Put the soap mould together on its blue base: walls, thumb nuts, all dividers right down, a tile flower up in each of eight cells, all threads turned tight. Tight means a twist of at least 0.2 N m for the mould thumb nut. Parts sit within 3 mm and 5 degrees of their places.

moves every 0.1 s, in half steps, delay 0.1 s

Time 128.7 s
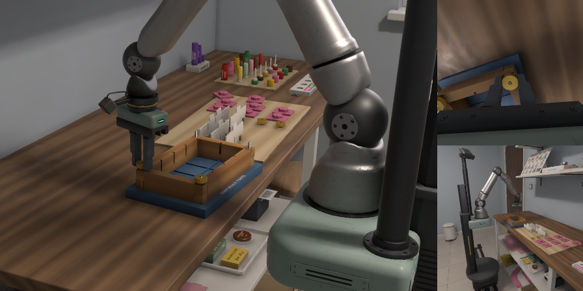C521 R466644587500600500430500572024e523518568

R500500500500594500500
R500500500500610500500
R500500500500614500500
R500500500500616500500
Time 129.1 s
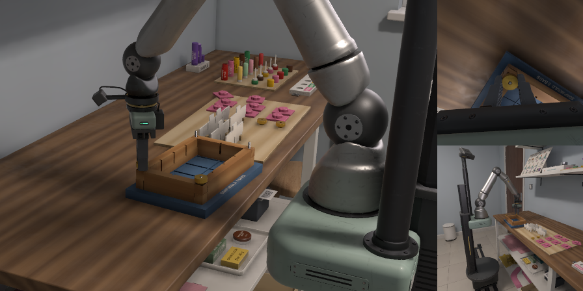C521 R466644587500600500503500600024e521518562

R500500500500616500500
R500500500500616500500
R500500500500616500500
R500500500500614500500
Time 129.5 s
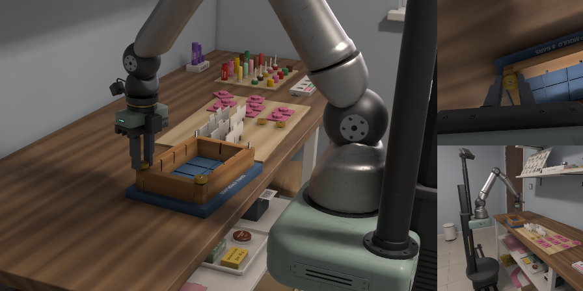C521 R466644587500600500580500560024e518518556

R500500500500614500500
R500500500500616500500
R500500500500616500500e483510459
R500500500500614500500
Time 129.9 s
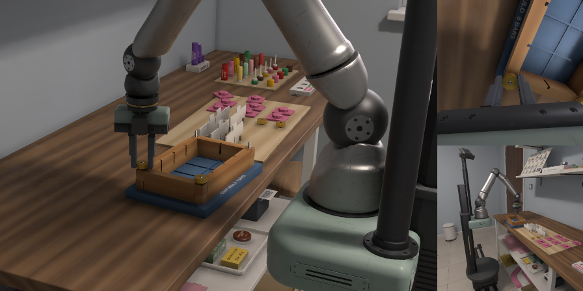C521 R466644587500600500597500476024e514520548

R500500500501616499500
R500500500501602499500
R500500500500576500500
R500500500500550500500
